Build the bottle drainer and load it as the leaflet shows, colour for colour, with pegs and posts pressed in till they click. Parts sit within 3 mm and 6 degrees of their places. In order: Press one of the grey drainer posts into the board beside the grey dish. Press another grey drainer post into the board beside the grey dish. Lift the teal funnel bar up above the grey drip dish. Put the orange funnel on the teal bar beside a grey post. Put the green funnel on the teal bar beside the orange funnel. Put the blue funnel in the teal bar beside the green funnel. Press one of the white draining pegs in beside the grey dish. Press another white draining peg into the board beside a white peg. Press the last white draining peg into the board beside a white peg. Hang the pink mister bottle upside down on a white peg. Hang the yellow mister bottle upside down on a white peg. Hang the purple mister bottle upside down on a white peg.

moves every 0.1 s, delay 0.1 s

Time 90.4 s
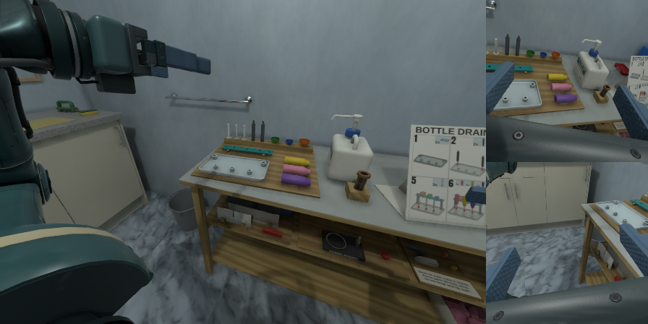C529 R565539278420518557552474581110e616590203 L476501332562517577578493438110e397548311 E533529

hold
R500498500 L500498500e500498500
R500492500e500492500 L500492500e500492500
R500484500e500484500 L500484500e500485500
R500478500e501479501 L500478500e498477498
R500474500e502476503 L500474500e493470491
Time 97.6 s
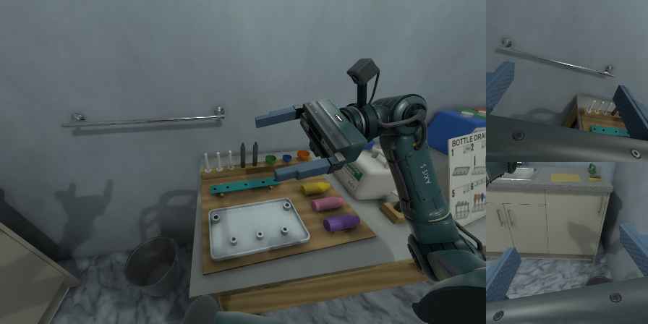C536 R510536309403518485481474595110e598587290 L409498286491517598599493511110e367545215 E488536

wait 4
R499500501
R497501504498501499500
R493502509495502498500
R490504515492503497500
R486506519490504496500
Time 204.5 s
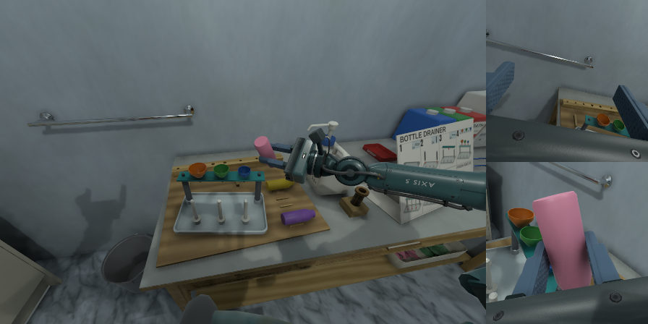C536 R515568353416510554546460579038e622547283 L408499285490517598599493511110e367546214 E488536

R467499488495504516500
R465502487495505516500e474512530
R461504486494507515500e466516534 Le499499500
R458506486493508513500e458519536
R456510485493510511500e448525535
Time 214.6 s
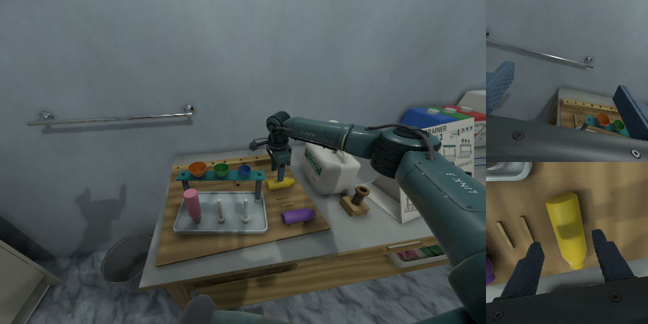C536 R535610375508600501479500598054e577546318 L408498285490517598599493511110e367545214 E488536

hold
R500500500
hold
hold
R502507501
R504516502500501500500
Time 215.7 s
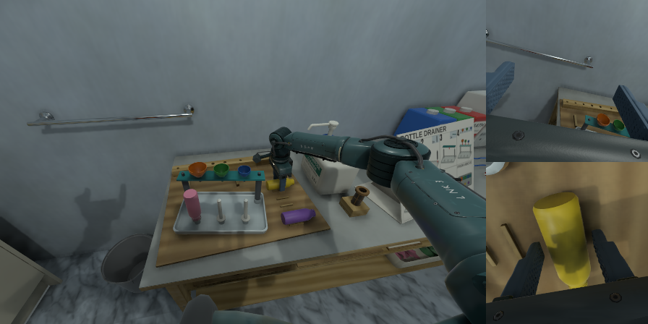C536 R538624376508600502480500598054e577551317 L408498285490517598599493511110e367545215 E488536

hold
hold
R500499500500500500482
hold
R500500500
hold
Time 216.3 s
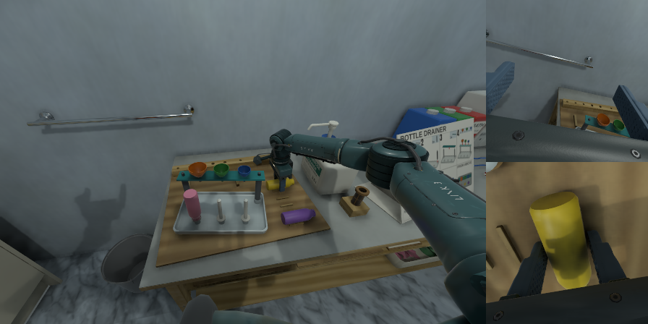C536 R539625376508600502480500598042e577552317 L408498285490517598599493511110e367545215 E488536

hold
hold
R499500500500500500492
hold
R500500500
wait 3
Re498489502
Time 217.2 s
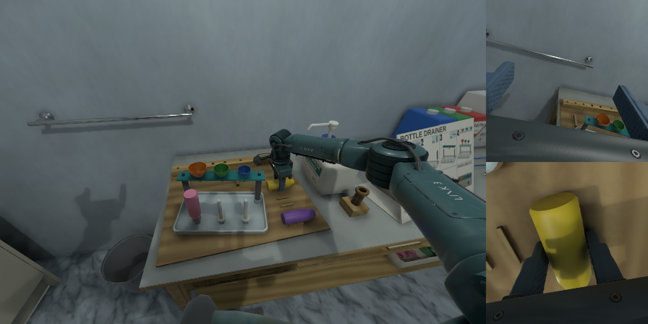C536 R539626376508600502480500598042e577552317 L408498285490517598599493511110e367545215 E488536

Re496482503
R501499500e495482503
Re495483502
Re494484503
R502499501e492484501
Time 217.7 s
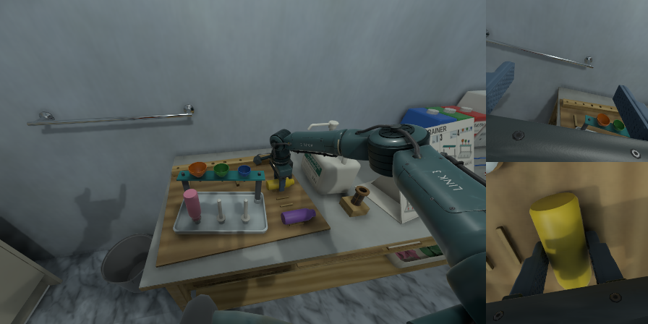C536 R538626376508600502480500598042e575545318 L408498285490517598599493511110e367545215 E488536

Re491486502
R502493501
R500486500
R499480500501500501500
R499475500502500503500
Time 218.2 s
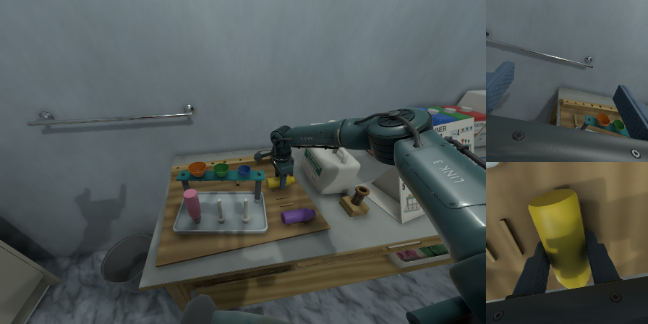C536 R539621376508600502480500598038e573538319 L408498285490517598599493511110e367545215 E488536

R498476500504499507500
R496479501506498512507
R495480501507497515500
R495480501508497516500
R495479501508498516500
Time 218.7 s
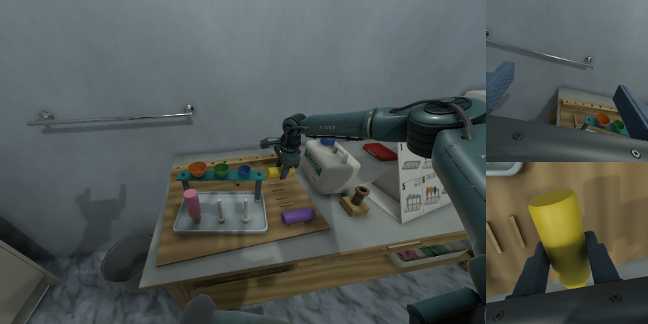C536 R537609377488599512478485596038e585531314 L408498285490517598599493511110e367545215 E488536

R494478501508499516500
R494477501508500517500
R495476500508501517500
R495475500508501516500
R494475500508502516500
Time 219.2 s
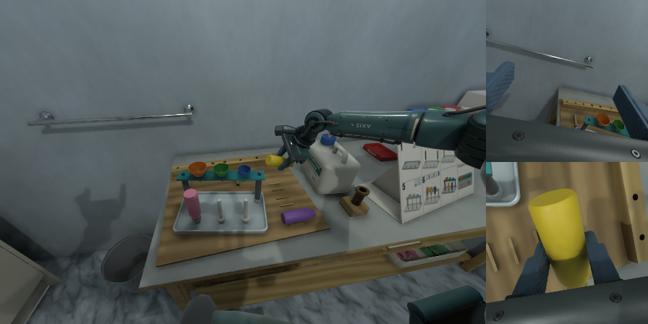C536 R534595378459587528486464592038e600532306 L408498285490517598599493511110e367545215 E488536

R494475500508502516500
R494475500508502516500e517502485
R493475499508503516500
R491474497507503517500
R490475495506502517500
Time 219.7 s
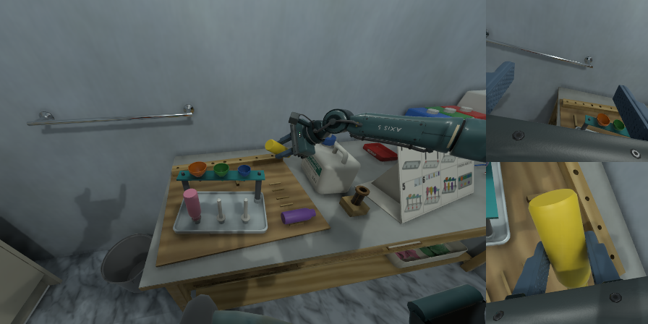C536 R531581377438565543504448585038e611533297 L408498285490517598599493511110e367545214 E488536

R489475494507502517500
R486477491506503517500
R484478489505503517500
R482481487503502518500
R480483485502502518500
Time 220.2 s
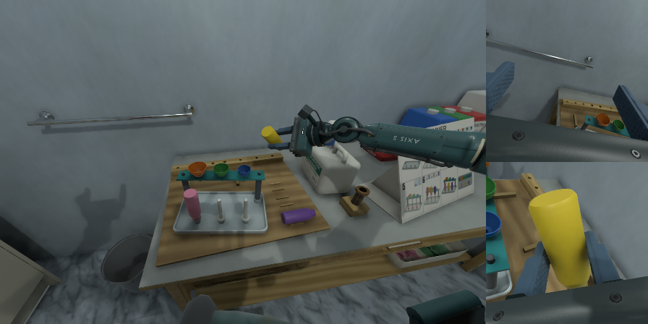C536 R524568373424537553527444578038e617538291 L408498285490517598599493511110e367545214 E488536

R480486483501502518500
R478489481499502518500
R476492480498503517500
R474493479497503517500
R474495479496504517500
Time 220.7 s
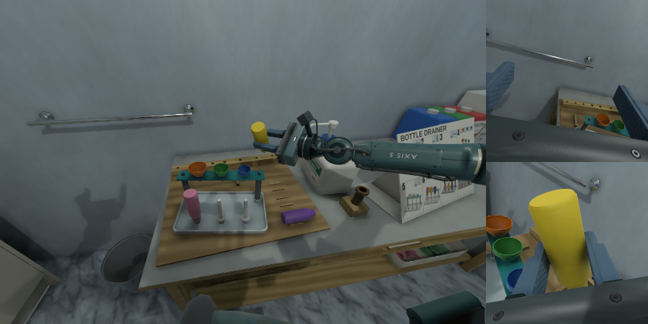C536 R512562363419511557548457577038e617539291 L408498285490517598599493511110e367545214 E488536

R474497478494504517500
R472497476493505516500
R469499473492506514500
R468505473490508512500
R469513474488509509500
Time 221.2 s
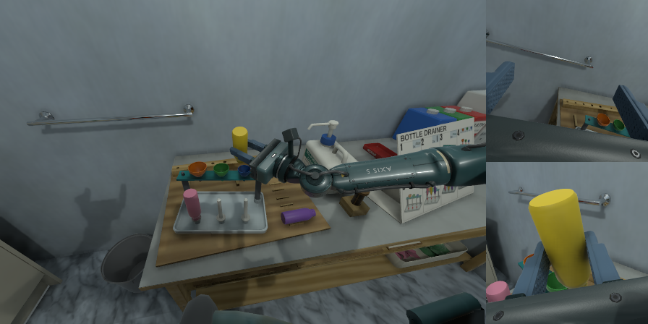C536 R496561350424496565565485575038e609538300 L408498285490517598599493511110e367545214 E488536

R477522481488511504500
R487529489490513499500
R491530492492512497500e466511518
R490528490494510497500e465511516
R490519491497506498500e473513510
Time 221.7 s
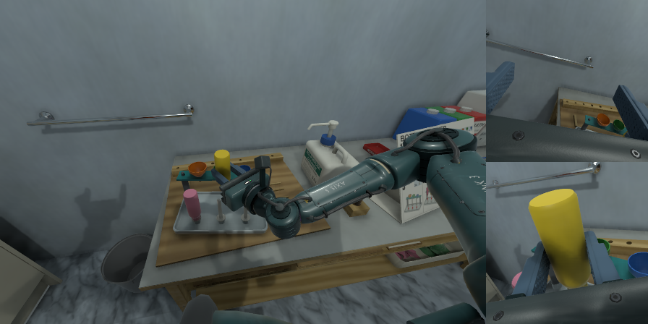C536 R486575341439508579579500561038e589544313 L408498285490517598599493511110e367545214 E488536

R491510492e483511505
R494504495499500500500e492503503
R497502498
hold
hold
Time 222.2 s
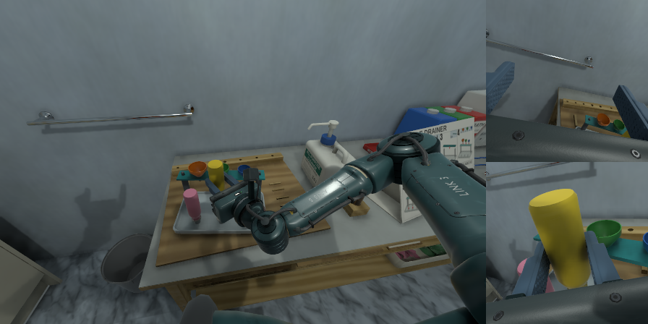C536 R482579338442511581582500558038e580548317 L408498285490517598599493511110e367544214 E488536

R500505499
R500511498499500501500
R500514498
R500516499
R500522500
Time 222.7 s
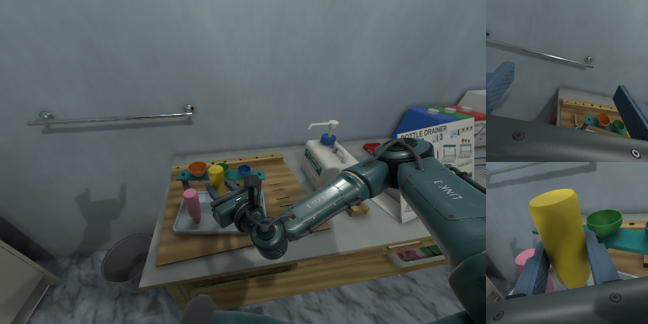C536 R482584338442511581582501558038e580551316 L408498285490517598599493511110e367544214 E488536

R499527500
R499532499
R500533499e493517498
R500526500
R500518500
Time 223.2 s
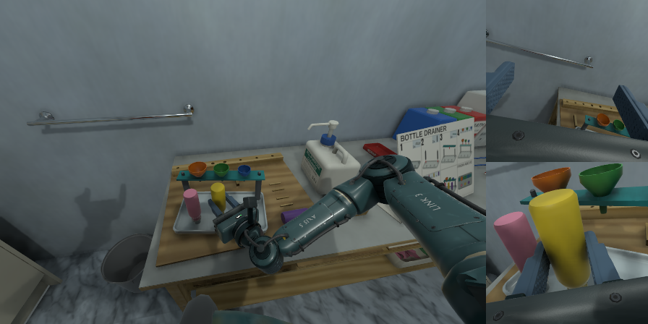C536 R482600338443511581582501558038e577561315 L408498285490517598599493511110e367545215 E488536

R500512500
R500507500
R500504500
hold
hold
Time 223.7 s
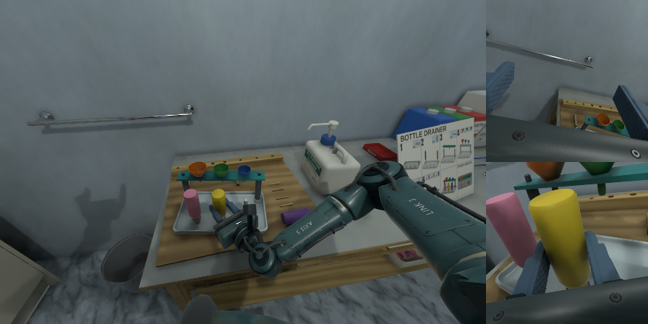C536 R482605338443511581582501558038e576564315 L408498285490517598599493511110e367545215 E488536

R500500500500500500516
hold
hold
hold
hold
hold
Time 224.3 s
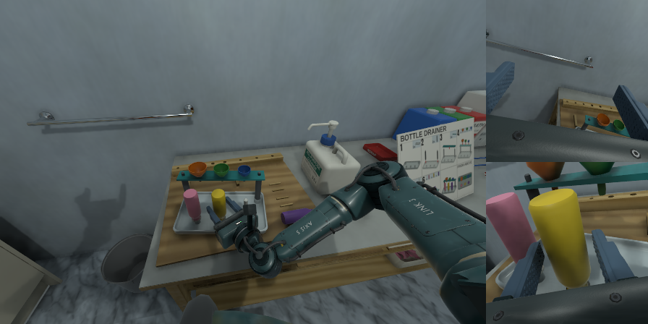C536 R482605338443511581582501558054e576564315 L408498285490517598599493511110e367545215 E488536

hold
hold
hold
R503495496
R506488492
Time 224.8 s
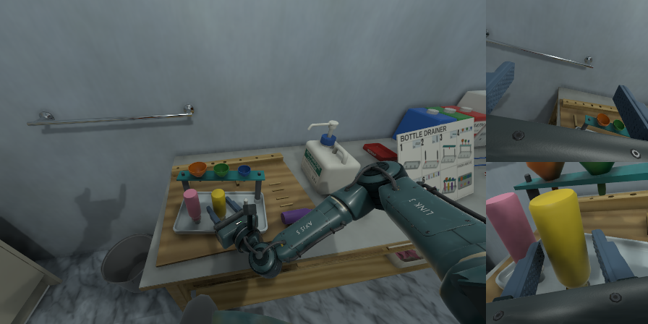C536 R482605338443511581582501558054e576564315 L408498285490517598599493511110e367545215 E488536

R511480487499498501500
R514475486499496502503
R516477491498491503500
R515481497497486505500
R516484500497484505500
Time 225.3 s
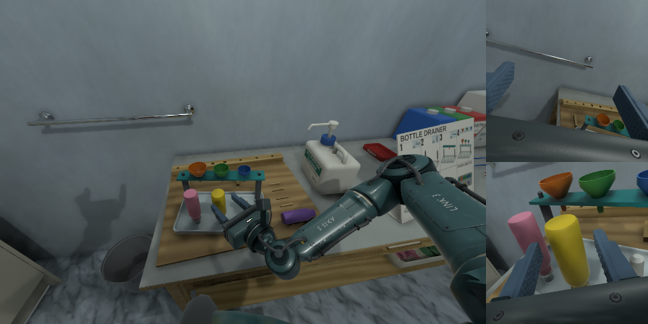C536 R488595332436511576577505564057e587557313 L408498285490517598599493511110e367545215 E488536

R518486501499483502500e548484471
R520490501500483498500e545487467
R522494502501484494500
R521500502502485491500
R520505501502486488500
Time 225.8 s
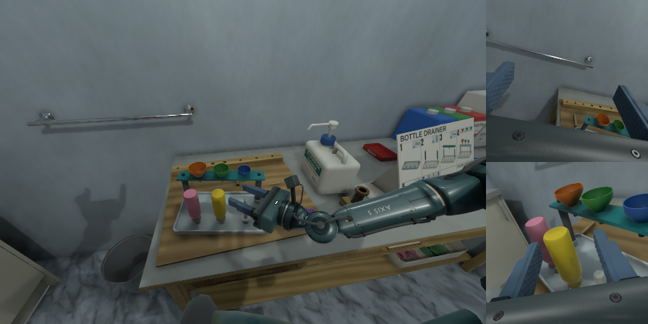C536 R499588332416512553554506584057e611547298 L408498285490517598599493511110e366545215 E488536

R518507501501487487500
R515509501501489487500
R511509501501492488500e510513484 Le500500501
R510507501501494489500
R510506501500494490500e505514489
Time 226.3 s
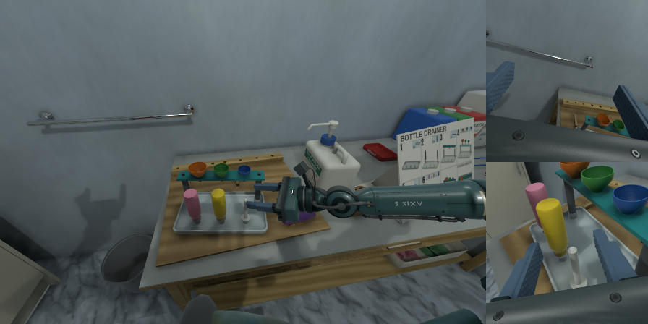C536 R508591333411530534534494594057e620547286 L408498285490517598599493511110e367545215 E488536

R510506501500493489500 Le501499496
R513508501501492487500
R514507501501492485500
R514508501500492484500
R514508502500493484500
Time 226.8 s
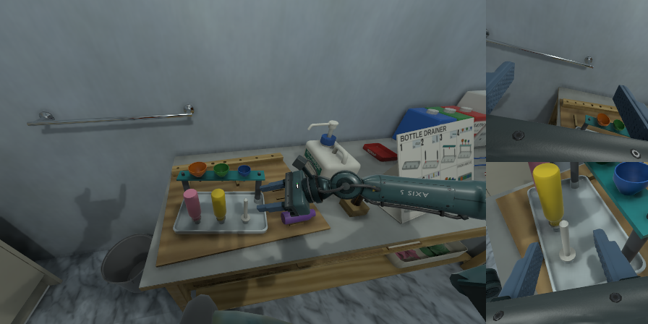C536 R515595333417551523519487597057e622550283 L408498285490517598599493511110e367545214 E488536

R514508502500493483500
R514507501500494483500
R514507501500494483500
R514507502500494483500
R515507502499495483500
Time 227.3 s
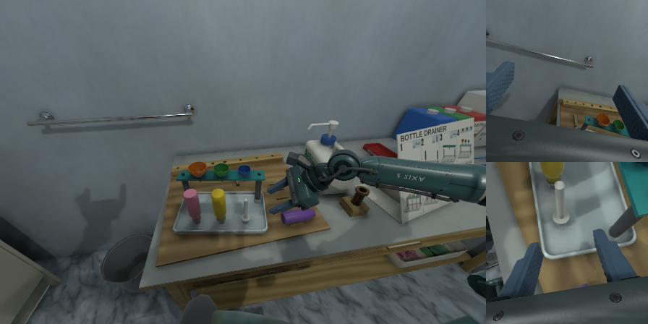C536 R522599334435575513501484599057e620547287 L408498285490517598599493511110e367545214 E488536

R515507502499496483500
R515506502499496482500
R514506502499496482500
R515506502499496483500
R516505502499497483500
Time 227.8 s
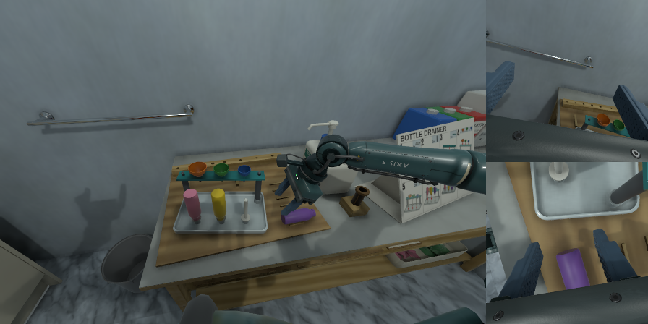C536 R531603335462592506487488598057e615544293 L408498285490517598599493511110e367545214 E488536

R515505502499498482500
R515505502499498482500
R515504503499499482500
R515505502499499484500
R514508502500499486500e488496510
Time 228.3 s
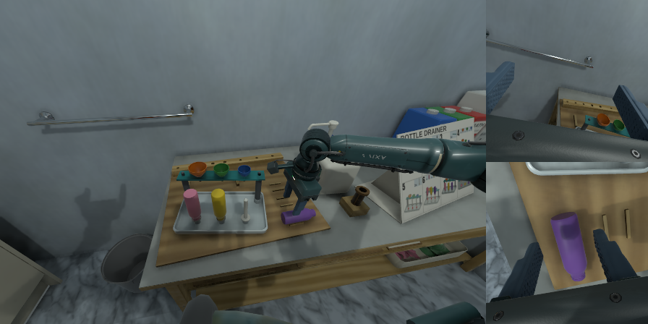C536 R539605336494600503480496598057e608542301 L408498285490517598599493511110e367545214 E488536

R510511502500499490500e493497506
R506512501
R503509500
R501505500
hold
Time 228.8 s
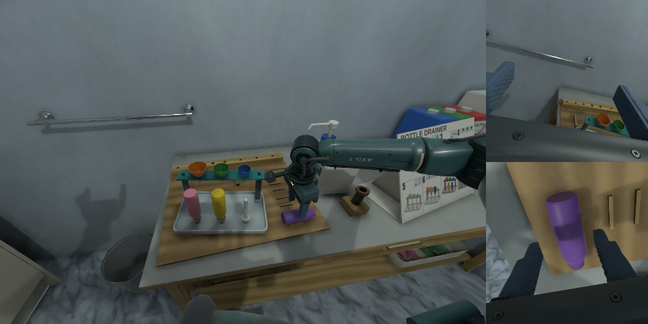C536 R544610336509600502478500598057e605541304 L408498285490517598599493511110e367544214 E488536

hold
R502507501
R504514502500501500500
R506522502
R507526503
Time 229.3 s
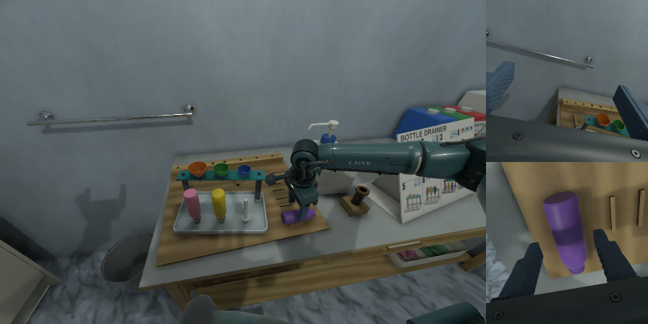C536 R545614337509600502479500598057e605543303 L408498285490517598599493511110e367544214 E488536

R506523502
R505516501
R503507500
hold
hold
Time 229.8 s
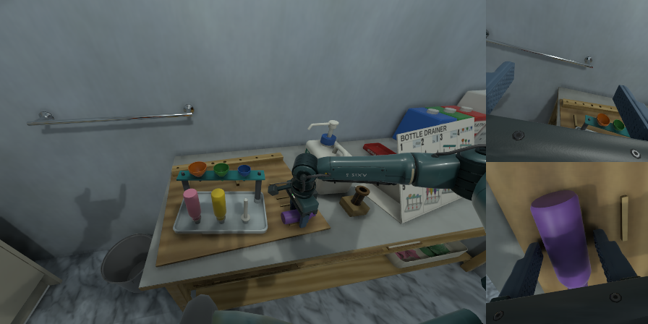C536 R548624338509600502479500598057e605547303 L408498285490517598599493511110e367544214 E488536

R499500500500500500479
hold
hold
hold
hold
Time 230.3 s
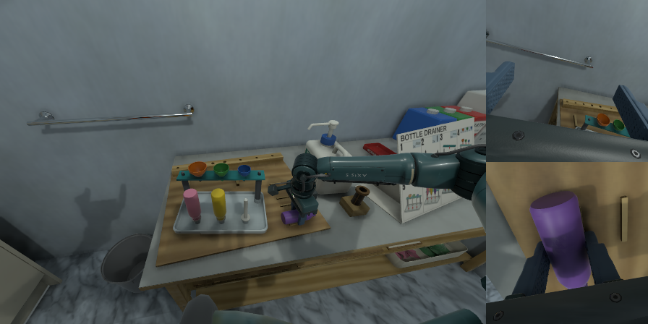C536 R547624338509600502479500598038e605547303 L408498285490517598599493511110e367544214 E488536

hold
R500500500500500500497
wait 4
R500493500
R500485500500500501500
R498480500500501503500
R496478500500501505500
R493483500501501510500
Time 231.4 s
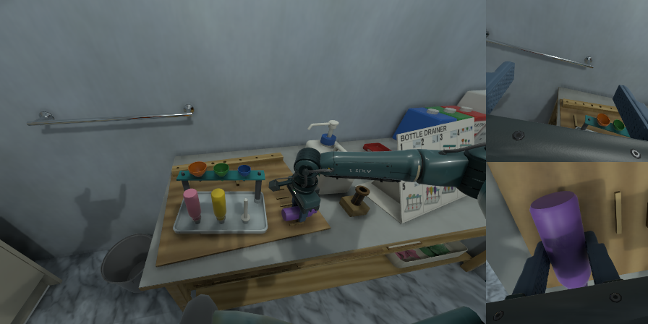C536 R547619338507600502480499598038e607545302 L408498285490517598599493511110e367544214 E488536

R490490499501502515500
R488492498501502518500
R487492499501502518500
R488492499501503517500
R488492499502504517500
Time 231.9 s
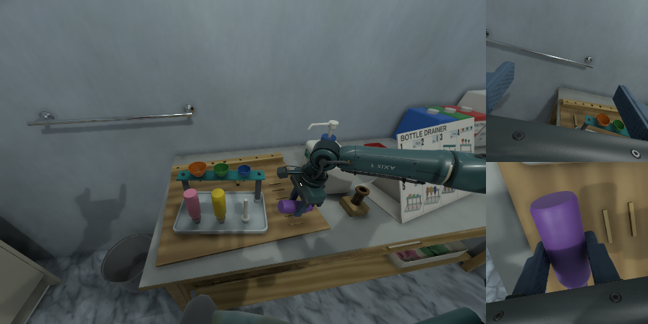C536 R542612337480598505484492598038e614545295 L408498285490517598599493511110e367544214 E488536

R488492499502504518500e513499484
R488491499502504518500
R488491500502505518500
R488491500502506517500
R488490500502506517500
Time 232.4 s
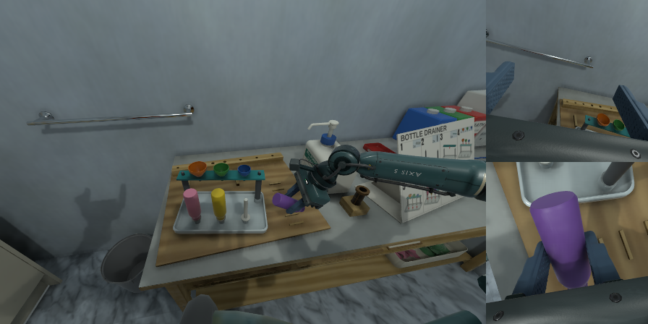C536 R535607337450586511497485599038e621546286 L408498285490517598599493511110e367544214 E488536

R489489500502506517500
R489490499502507516500
R489490499502507516500
R489489500502507516500
R489488500502508516500
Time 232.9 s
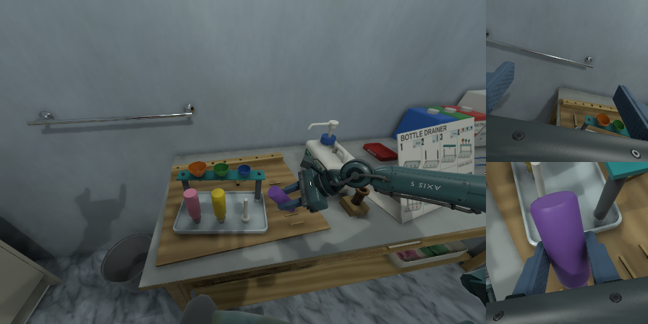C536 R529601337428566523515482597038e625547279 L408498285490517598599493511110e367544214 E488536

R490488500502509516500
R490488500501509516500
R489488501501509515500
R489488501502510515500
R489487501501511515500
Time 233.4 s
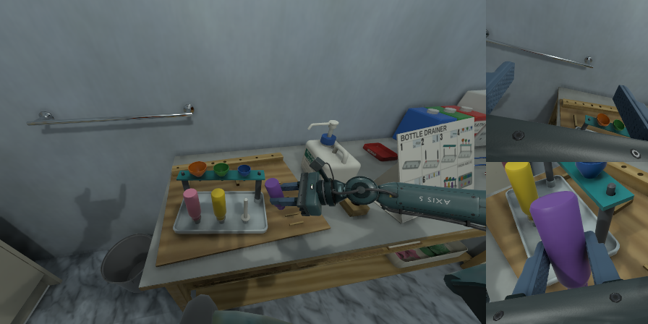C536 R523594338417542538535487593038e626549275 L408498285490517598599493511110e367544214 E488536

R489486500501511514500
R488485500501512513500
R488484501501513512500
R488483501501514511500e490502516
R486482501501515509500e488502521
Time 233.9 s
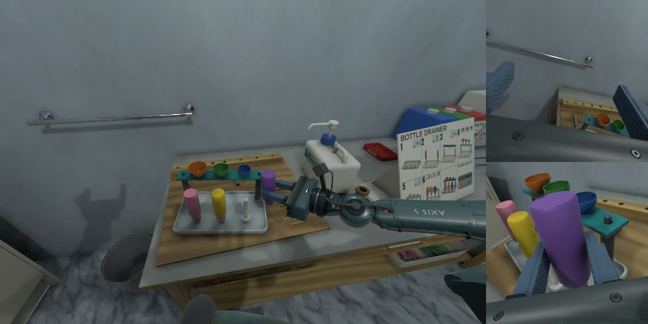C536 R517587338420519557558497582038e625550278 L408498285490517598599493511110e367544214 E488536

R485481501502516506500e482503527
R484482500502517503500e477506532
R480488499502514500500
R478496498501510499500
R483501498501505499500
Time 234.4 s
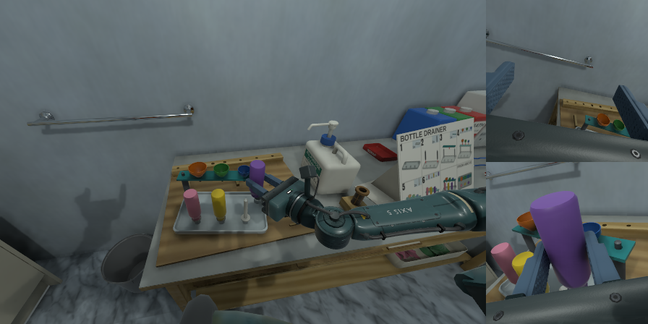C536 R508579338438511578579501562038e614553294 L408498285490517598599493511110e367545215 E488536

R489503498
R494502499
hold
hold
R500500500
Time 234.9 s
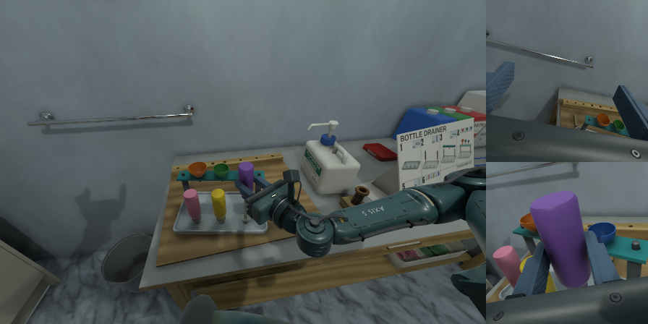C536 R502580337442511581581500558038e606557300 L408498285490517598599493511110e367545215 E488536

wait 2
R500507501499500500500
R501514501
R501519501
R500523500
R499532500
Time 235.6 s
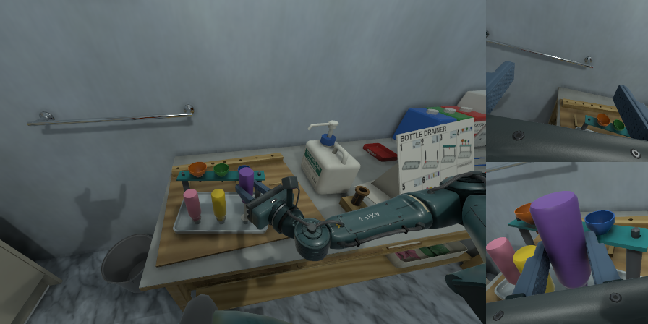C536 R502586338442511581581500558038e606559300 L408498285490517598599493511110e367545215 E488536

R500538500e493517500
R500535499
R500526499
R500517500
R500511500
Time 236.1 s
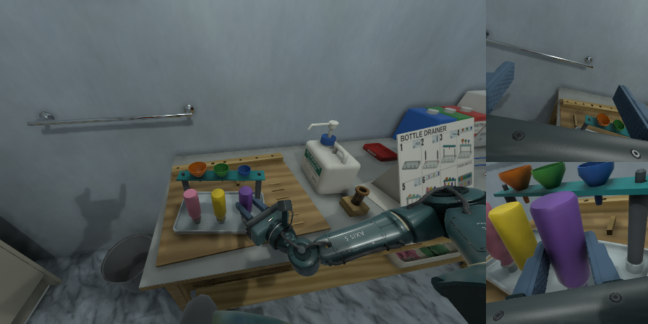C536 R502603338442511581581500558038e603568300 L408498285490517598599493511110e367545214 E488536

hold
hold
R500501500499500500516
hold
hold
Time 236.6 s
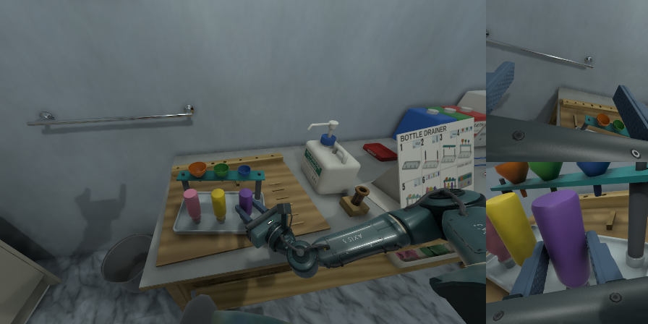C536 R502605338442512581581500558046e602569299 L408498285490517598599493511110e367545214 E488536

hold
hold
hold
hold
R502495497
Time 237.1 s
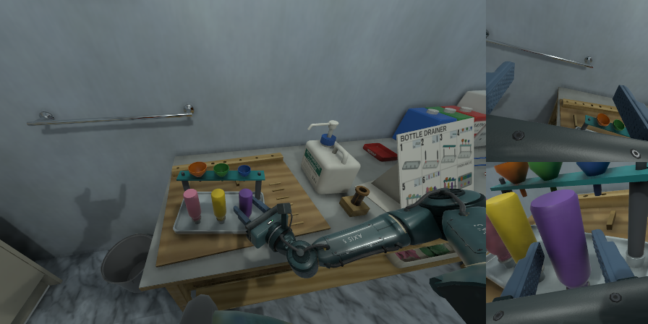C536 R502605338442512581581500558054e602569299 L408498285490517598599493511110e367545214 E488536

R505490493
R509482490
R513474488
R516467494
R517464502e521474487
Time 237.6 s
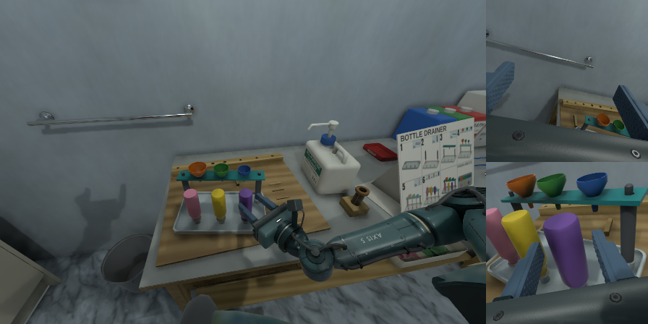C536 R507595333442512581581500558054e608565296 L408498285490517598599493511110e367545214 E488536

R515467506e518474488
R512473507
R508482505
R505489503
R502495501
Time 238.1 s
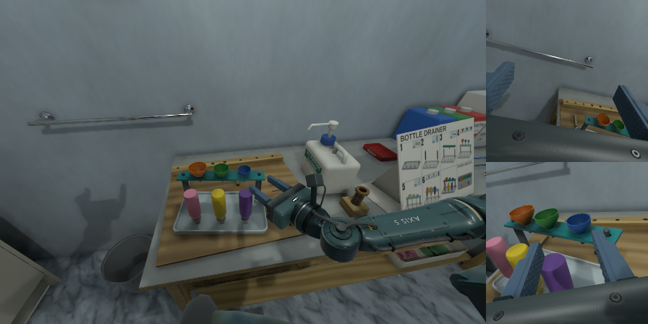C536 R514581335442512581581500558054e617554290 L408498285490517598599493511110e367545215 E488536

hold
hold
hold
hold
hold
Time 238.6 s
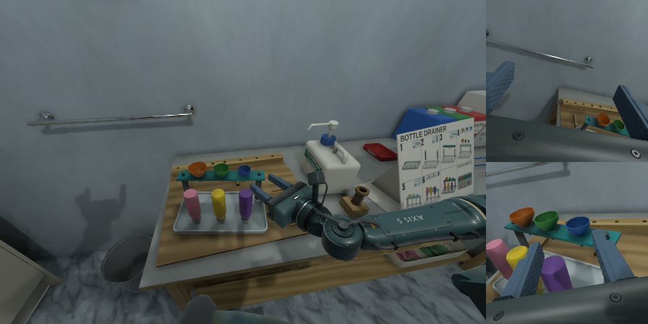C536 R514580336442512581581500558054e618553289 L408498285490517598599493511110e367545214 E488536

hold
hold
hold
hold
hold
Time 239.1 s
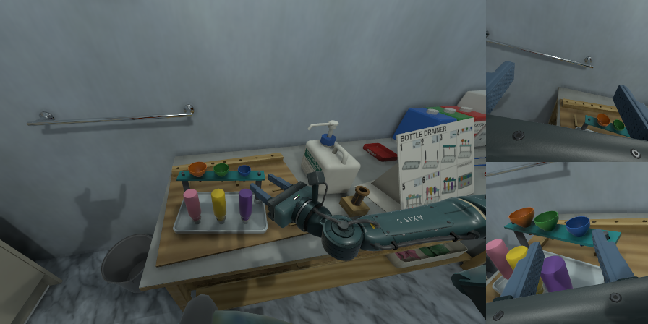C536 R514580336442512581581500558054e618553289 L408498285490517598599493511110e367545214 E488536

done
